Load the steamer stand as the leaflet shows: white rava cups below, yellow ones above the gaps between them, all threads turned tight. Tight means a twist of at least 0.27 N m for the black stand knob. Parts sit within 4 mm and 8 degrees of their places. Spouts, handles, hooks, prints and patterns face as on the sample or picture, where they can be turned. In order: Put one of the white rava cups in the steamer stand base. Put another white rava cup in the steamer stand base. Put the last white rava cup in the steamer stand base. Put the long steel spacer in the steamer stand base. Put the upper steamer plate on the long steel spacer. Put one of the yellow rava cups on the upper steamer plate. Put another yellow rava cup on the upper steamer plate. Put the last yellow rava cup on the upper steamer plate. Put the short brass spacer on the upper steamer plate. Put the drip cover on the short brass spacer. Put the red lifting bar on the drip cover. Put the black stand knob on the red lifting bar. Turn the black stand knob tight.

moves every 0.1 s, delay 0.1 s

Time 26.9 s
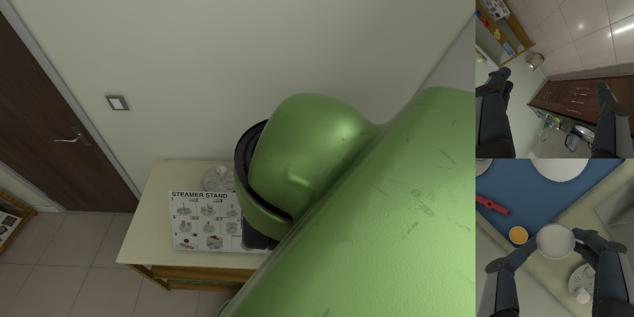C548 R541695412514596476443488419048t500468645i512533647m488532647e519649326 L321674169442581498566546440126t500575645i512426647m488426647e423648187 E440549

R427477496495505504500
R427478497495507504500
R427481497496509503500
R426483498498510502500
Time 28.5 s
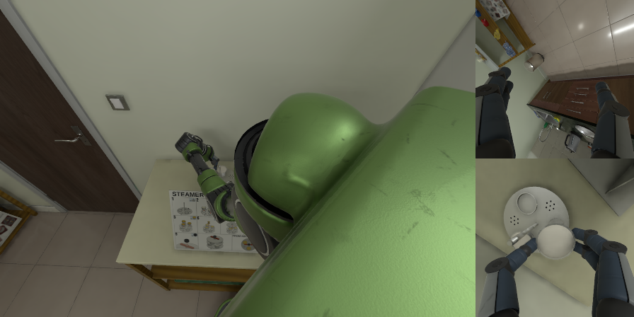C548 R465711411510599489428500430048t500468645i512533647m488532647e491641332 L321674169442581498566546440126t500575645i512426647m488426647e424648187 E440549

R501535499
R501524499
R501513499
R501506499
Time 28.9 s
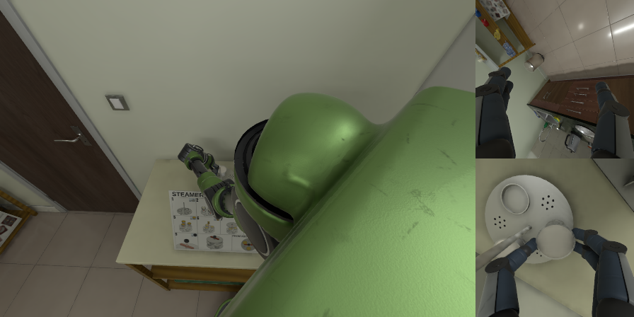C548 R465722411510599490428500430048t500468645i512533647m488532647e490639334 L321674168442581498566546440126t500575645i512426647m488426647e424648187 E440549

hold
hold
hold
R501503499501500500500
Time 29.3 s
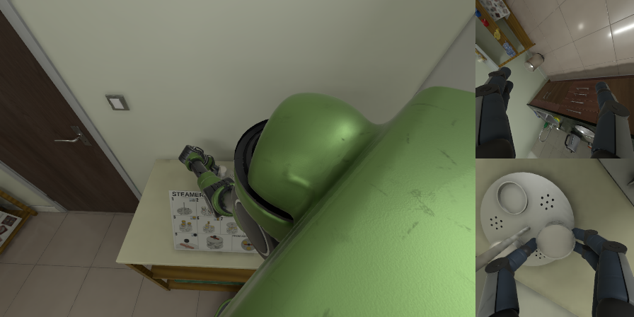C548 R465723411509599490428500430048t500468645i512533647m488532647e490639335 L321674169442581498566546440126t500575645i512426647m488426647e424648187 E440549

R500507499501500501500
R500510499
R500510499501500501500
R501508499
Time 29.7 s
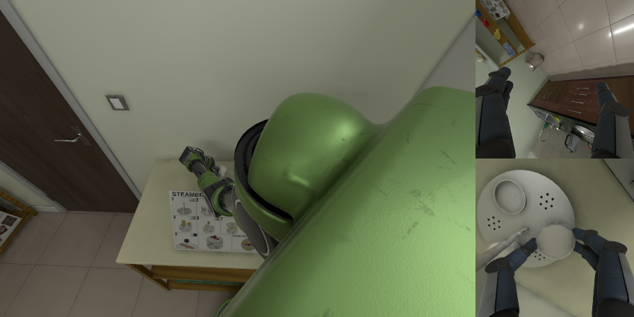C548 R465726411509599491428500430048t500468645i512533647m488532647e489638335 L321674169442581498566546440126t500575645i512426647m488426647e424648187 E440549

R501506499
R501504499
hold
hold
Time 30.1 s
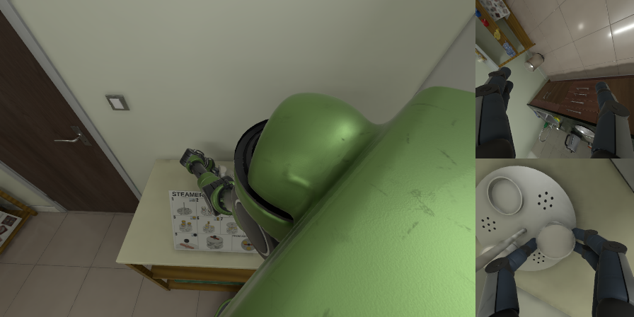C548 R465728411509599491428500430048t500468645i512533647m488532647e489638336 L321674169442581498566546440126t500575645i512426647m488426647e424648187 E440549

hold
hold
Rt500508498i500493499m500494499
R501499499500499500500t500503500i500498500m500498500
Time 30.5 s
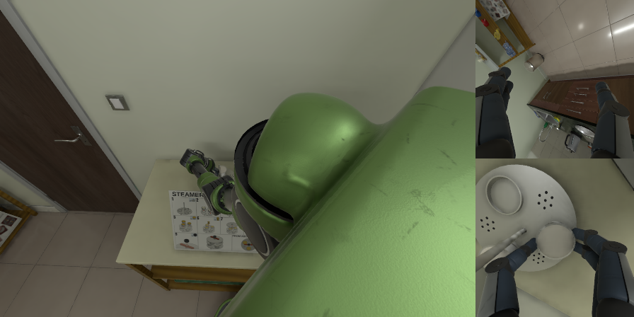C548 R465728411509599491428500430048t500467645i512533647m488532647e489638336 L321674169442581498566546440126t500575645i512426647m488426647e424648187 E440549

Rt500499500i500501500m500501500
Rt500498500i500502500m500502500
Rt500497500i500503500m500503500
Rt500496500i500504500m500504500
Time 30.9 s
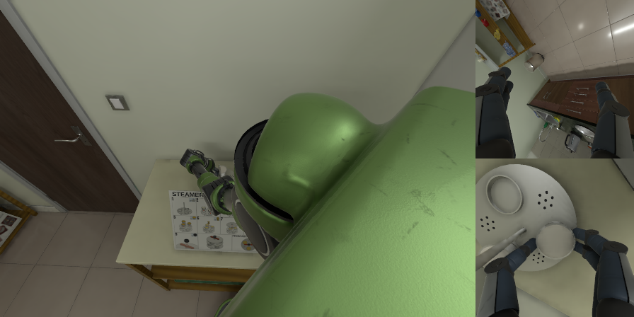C548 R465728411509599491429500430052t500465645i512535647m488534647e489638336 L321674169442581498566546440126t500575645i512426647m488426647e424648187 E440549

Rt500495500i500505500m500506500
Ri500503500m500504500
hold
R501498499
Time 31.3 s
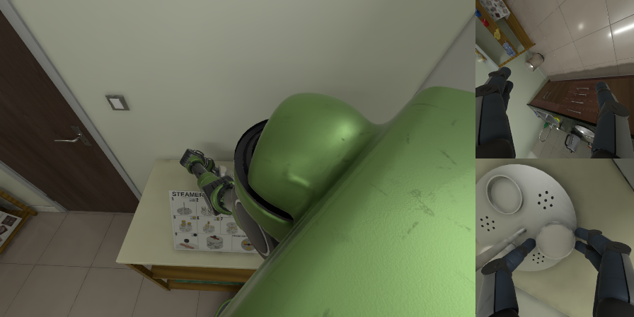C548 R465728411509599491429500430061t500461645i512539647m488538647e489638336 L321674169442581498566546440126t500575645i512426647m488426647e424648187 E440549

R501491499t500499500
R501482499
R501468498
R502455497
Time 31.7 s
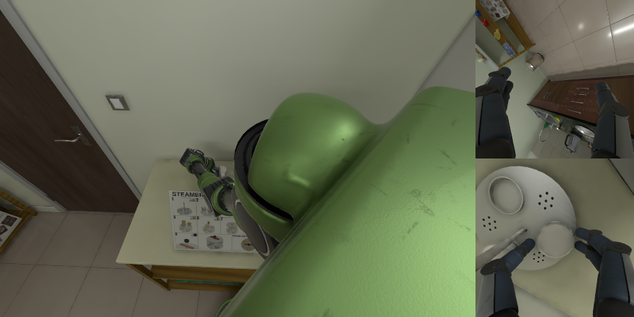C548 R465725411509599491429500430062t500460645i512539647m488539647e490640334 L321674169442581498566546440126t500575645i512426647m488426647e424648187 E440549

R502442496
R504433497
R512431499500502500500
R524436501500504501500
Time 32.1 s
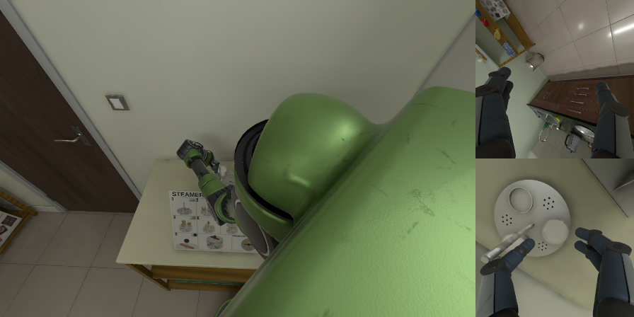C548 R465708410509599492429500430062t500460645i512539647m488539647e493644329 L321674169442581498566546440126t500575645i512426647m488426647e424648187 E440549

R542451505500507501500
R559468506500510501500
R570484506500513501500
R575494504501514501500
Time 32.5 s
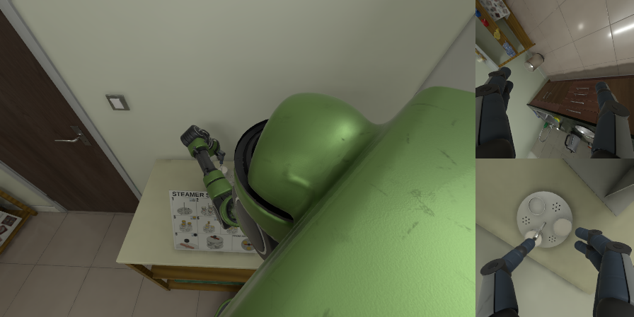C548 R478693412507599492424500435062t500460645i512539647m488539647e500646328 L321674169442581498566546440126t500575645i512426647m488426647e424648187 E440549

R576501501501514501500
R577503498501514500500
R576504494501515500500
R576503491501515500500
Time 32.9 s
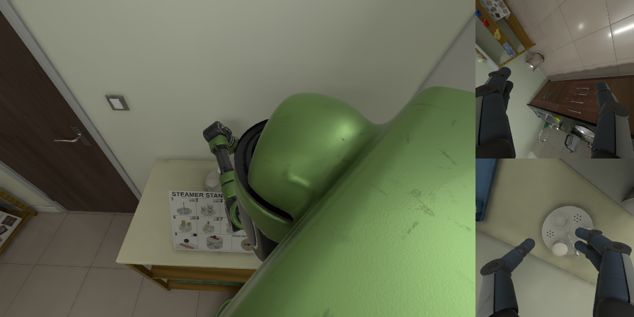C548 R501693413504600492415499448062t500460645i512539647m488539647e508649325 L321674169442581498566546440126t500575645i512426647m488426647e423648187 E440549

R575504486502515500500
R575503483502515500500
R574503479502515500500
R573503476502515500500
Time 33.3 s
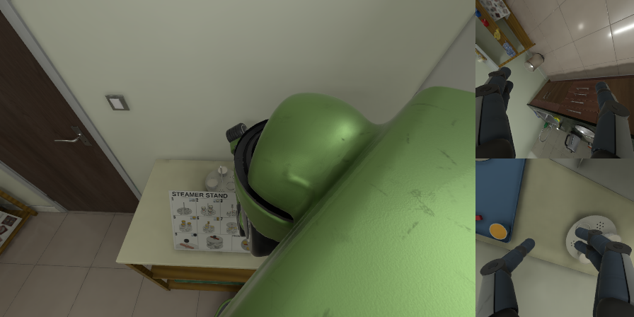C548 R521694410502600492408499460062t500460645i512539647m488539647e514651322 L321674169442581498566546440126t500575645i512426647m488426647e423648187 E440549

R571502472502515500500
R570502468502515500500
R568501464502515500500
R566502461501516500500
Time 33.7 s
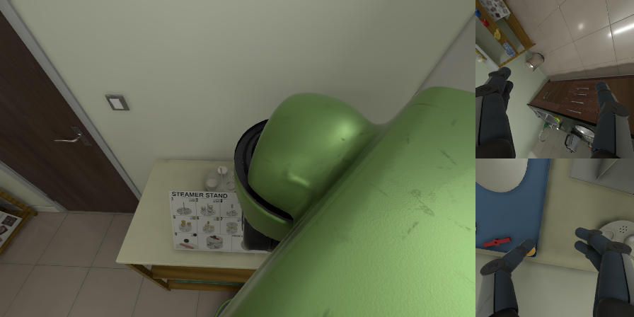C548 R546695401500600495403499478062t500460645i512539647m488539647e522653314 L321674169442581498566546440126t500575645i512426647m488426647e423648187 E440549

R564501458501516499500
R562501455501516499500
R559500451502516499500
R556499448502516499500
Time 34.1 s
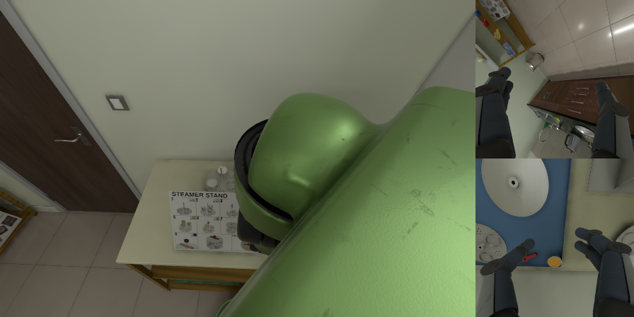C548 R566696388499600496400499495062t500460645i512539647m488539647e525655307 L321674169442581498566546440126t500575645i512426647m488426647e423648187 E440549

R553499445502516499500
R550499443502516499500
R543499446501515499500
R536498451501514499500
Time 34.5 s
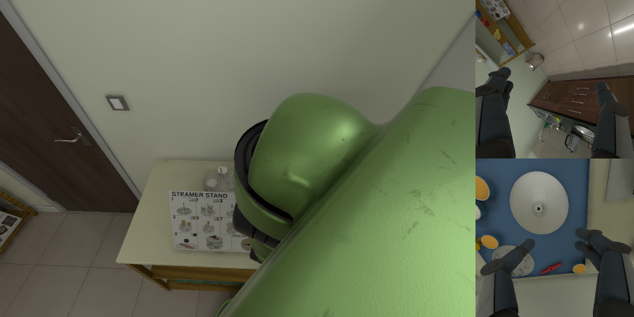C548 R582696372499600499401499512062t500460645i512539647m488539647e525656299 L321674169442581498566546440126t500575645i512426647m488426647e423648188 E440549

R526498462501511499500
R518499472500508499500
R511499483
hold
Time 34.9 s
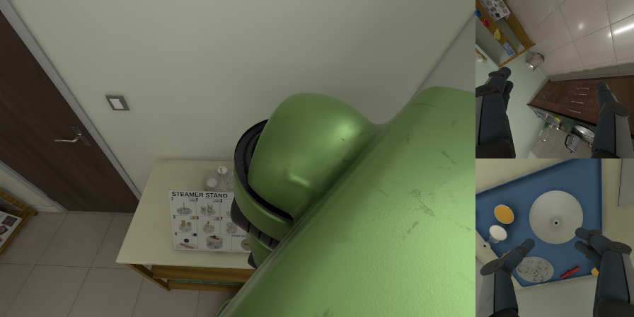C548 R590695360500600500403500524062t500460645i512539647m488539647e524657296 L321674169442581498566546440126t500575645i512426647m488426647e423648188 E440549

R503500496
hold
hold
hold
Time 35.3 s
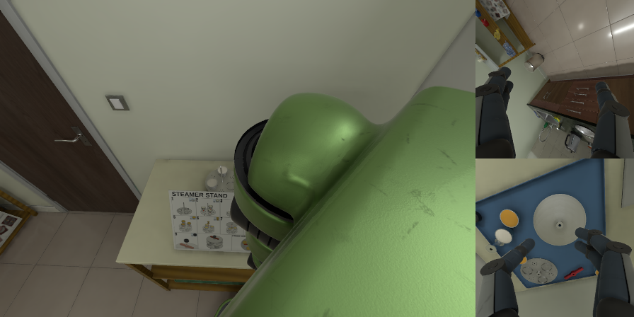C548 R591695359500600500403501525062t500460645i512539647m488539647e524657295 L321674169442581498566546440126t500575645i512426647m488426647e423648188 E440549

hold
B499500500
B493496500
B482490500
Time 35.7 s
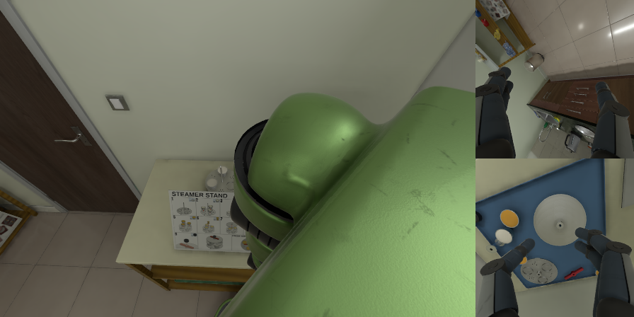C548 R591695359501600500403501525062t500460645i512539647m488539647e524657295 L321674169442581498566546440126t500575645i512426647m488426647e423648188 E440549

B470482500
B459476500
B451472499
B447471499
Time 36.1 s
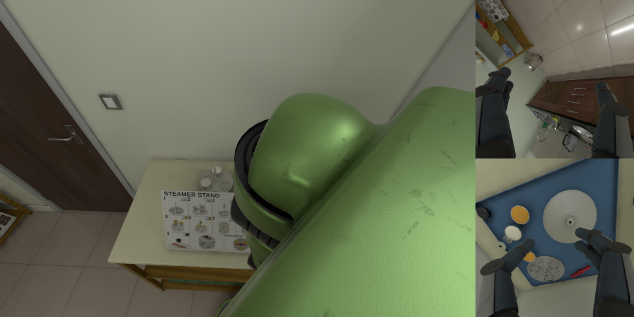C549 R595697355501600500403501526062t500460645i512539647m488539647e529659292 L323677167442582499566545440126t500575645i512426647m488426647e427651186 E440549

B448471499
B452472500
B459476500
B469483500
